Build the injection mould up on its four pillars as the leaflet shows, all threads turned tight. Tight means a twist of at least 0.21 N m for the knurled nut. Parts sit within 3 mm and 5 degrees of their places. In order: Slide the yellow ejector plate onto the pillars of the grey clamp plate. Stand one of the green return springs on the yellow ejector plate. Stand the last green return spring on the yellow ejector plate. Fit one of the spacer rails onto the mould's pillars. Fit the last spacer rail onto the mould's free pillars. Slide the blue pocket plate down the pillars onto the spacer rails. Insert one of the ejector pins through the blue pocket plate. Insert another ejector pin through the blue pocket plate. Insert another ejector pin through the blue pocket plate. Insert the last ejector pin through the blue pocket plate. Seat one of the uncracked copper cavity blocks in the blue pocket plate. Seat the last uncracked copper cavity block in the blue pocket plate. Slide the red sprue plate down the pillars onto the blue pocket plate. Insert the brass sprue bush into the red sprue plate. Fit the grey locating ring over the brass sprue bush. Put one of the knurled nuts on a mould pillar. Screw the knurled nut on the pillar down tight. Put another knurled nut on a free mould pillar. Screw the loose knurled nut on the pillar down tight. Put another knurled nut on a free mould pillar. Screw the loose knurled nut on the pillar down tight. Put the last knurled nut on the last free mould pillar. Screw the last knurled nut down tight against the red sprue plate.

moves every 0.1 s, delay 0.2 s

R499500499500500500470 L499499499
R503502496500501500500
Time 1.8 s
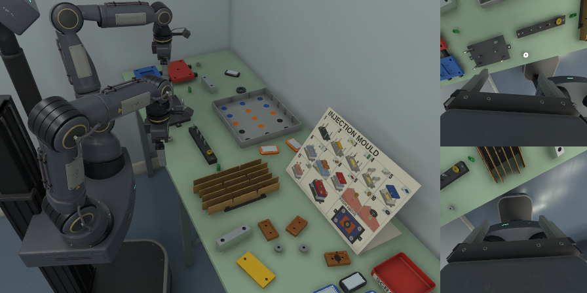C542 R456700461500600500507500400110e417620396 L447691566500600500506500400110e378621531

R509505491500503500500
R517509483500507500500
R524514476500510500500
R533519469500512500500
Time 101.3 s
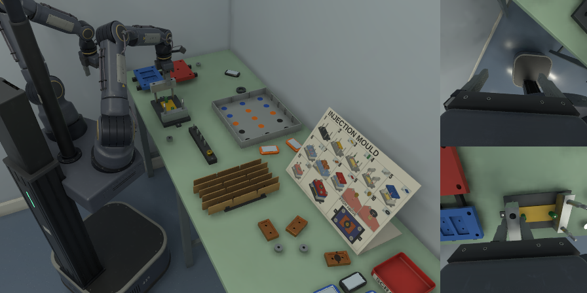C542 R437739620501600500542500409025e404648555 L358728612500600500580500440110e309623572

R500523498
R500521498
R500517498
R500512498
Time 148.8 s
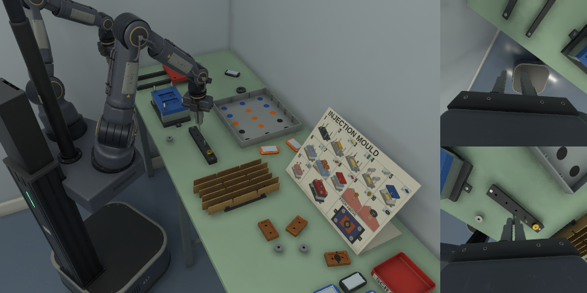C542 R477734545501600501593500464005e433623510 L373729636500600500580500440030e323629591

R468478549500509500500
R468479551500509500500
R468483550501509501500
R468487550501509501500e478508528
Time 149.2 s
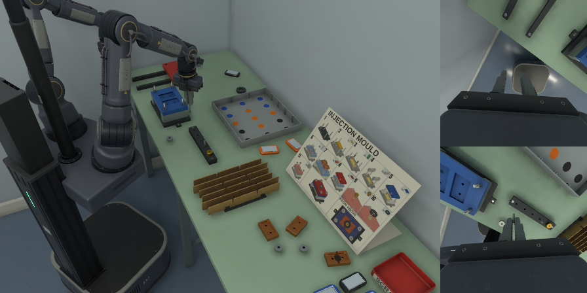C542 R466723563501600500588499453005e424621513 L373729636500600499580500440030e323629591

R471492544501508500500e479510528
R475497537501507500500
R478505534501506500500
R481513531500505500500
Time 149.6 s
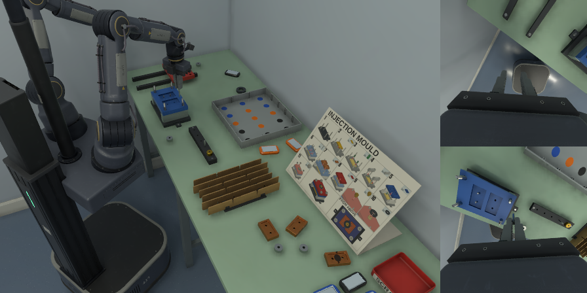C542 R454719583501600500582499442005e415624524 L373729636500600500580499440030e323629591

R486523523500504500500
R492529512501503500500
R497528504
R499520500
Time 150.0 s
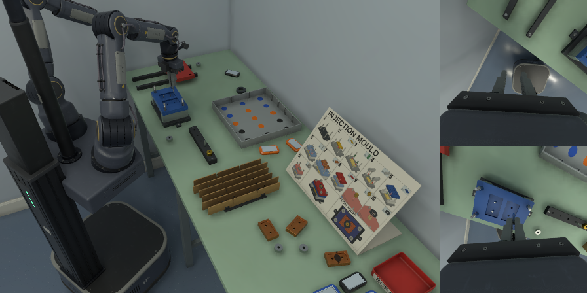C542 R447726595501600500578499437005e410630534 L372729636500600500580499440030e323629591

R500510498
hold
R500499499
hold
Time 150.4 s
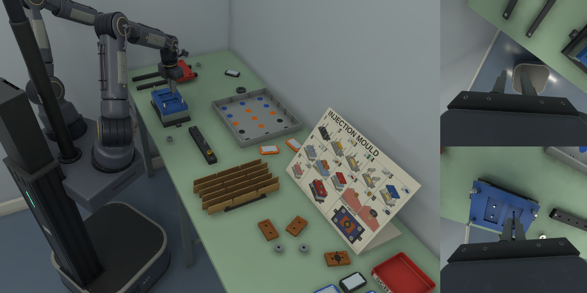C542 R446733596501600500577500436005e411633539 L372729636500600499580499440030e323629591

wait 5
R500505498
R501510498500500501500
R501512498
R501510499
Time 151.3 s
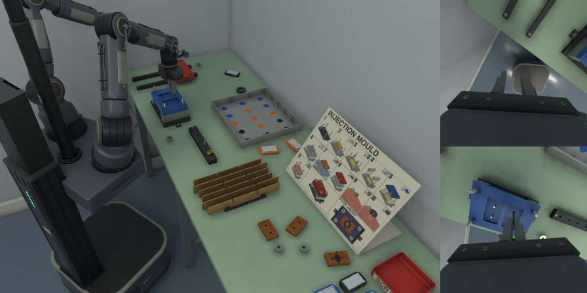C542 R446735595501600500577500436005e411633539 L372729636500600499580499440030e323629591

R500506499
hold
hold
hold
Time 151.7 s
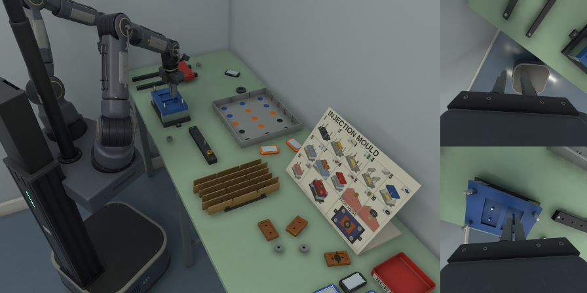C542 R446738595500600500577500436005e412635541 L372729636500600499580499440030e323629591

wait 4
R501506498e498504505
R501512498
R500516499
R500516499
R500515498
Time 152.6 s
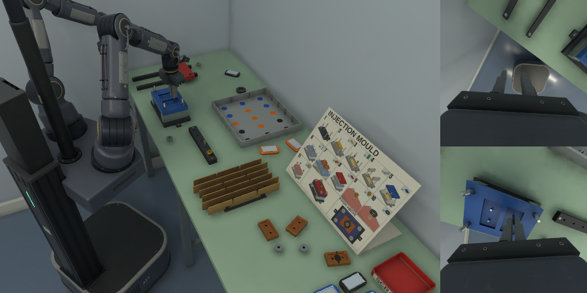C542 R447741595500600501577500436005e412636542 L372729636500600499580499440030e323629591

R500511498
R500506498
hold
hold
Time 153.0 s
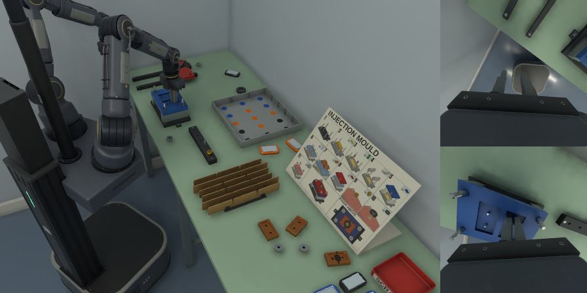C542 R447747596500600501577500436005e412638545 L372729636500600499580499440030e323629591

R500500499500500500510
R500500499500500500509
hold
hold
R500497499
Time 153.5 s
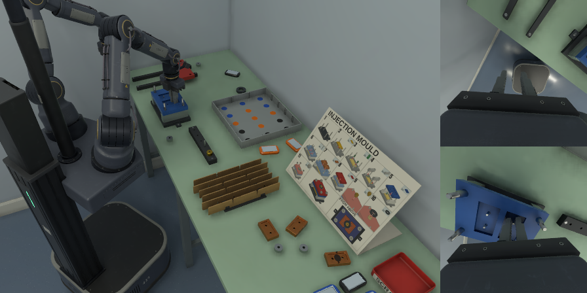C542 R446748595500600500577500436014e413638545 L372729636500600499580499440030e323629591

R500490499
R501481498
R502471496
R504464493500500500512
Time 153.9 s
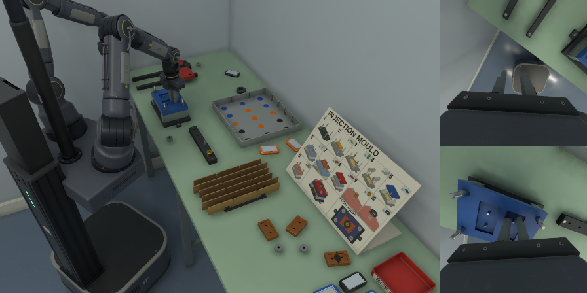C542 R446745595500600500577500436014e412638545 L373729636500600499580499440030e323629591

R509466484
R515475475
R518486469500501500500e506488481
R519495468
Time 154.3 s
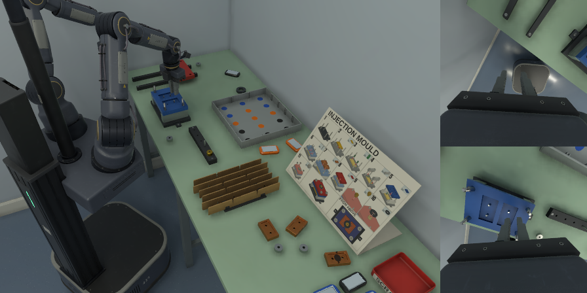C542 R449732591500600501577500436014e412632537 L372729636500600499580499440030e323629591

R521499463500501500500
R526501455
R529502450499501500500
R531504447499502500500
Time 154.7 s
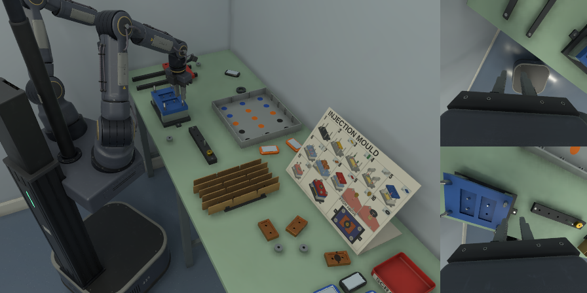C542 R458730577500600501576501435026e416626528 L372729636500600499580499440030e323629591

R532505446
R532505445500502500500e518495477
R531505447
R529506450
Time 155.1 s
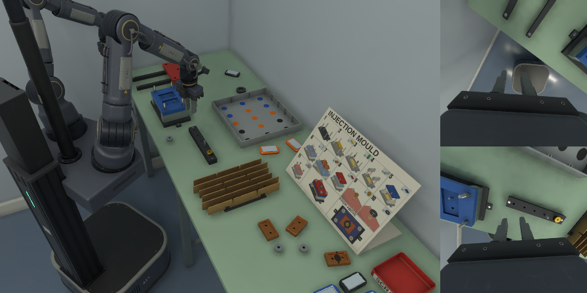C542 R470732555500600501575501434026e424623517 L373729636500600499580499440030e323629591

R525507458499501499500
R519509467
R511512481500501500500
R505514491
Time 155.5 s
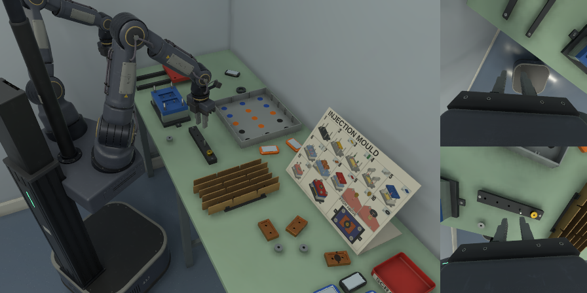C542 R482735536500600500574500433026e432622508 L373729636500600500580499440030e323629591

R500509498
R499503499
hold
hold
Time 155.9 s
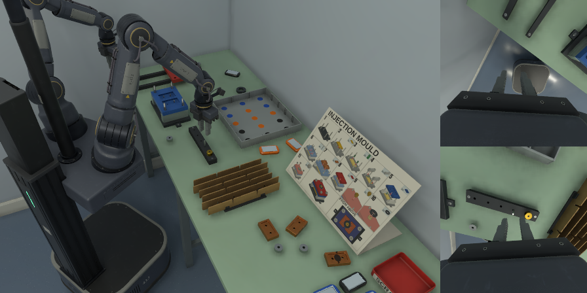C542 R484739532500600500573501432026e436623509 L373729636500600500580499440030e323629591

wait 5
R499508500
R499516500
R499523500
R500524500
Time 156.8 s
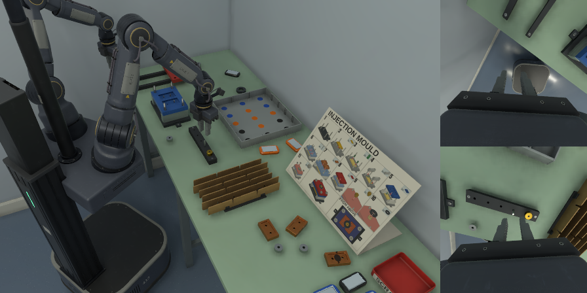C542 R484740532500600500573501432026e436623510 L373729636500600500580500440030e323629591

R500522499
R500517499
R499510499
hold
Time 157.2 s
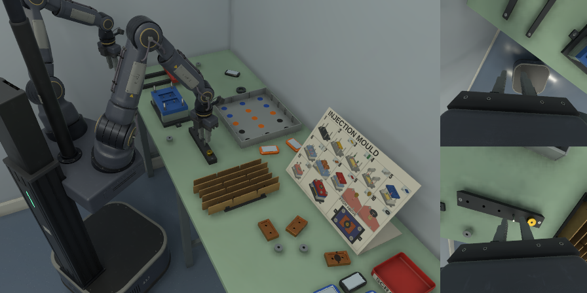C542 R484750532500600500573500432026e442628516 L373729636500600500580499440030e323629591

hold
hold
hold
R500499500500500500474
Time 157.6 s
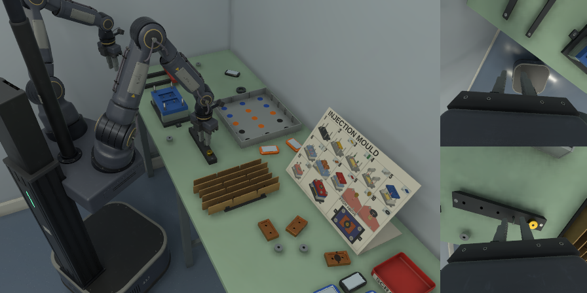C542 R484753532500600500573500432026e443629517 L373729636500600500580500440030e323629591

hold
hold
hold
hold
hold
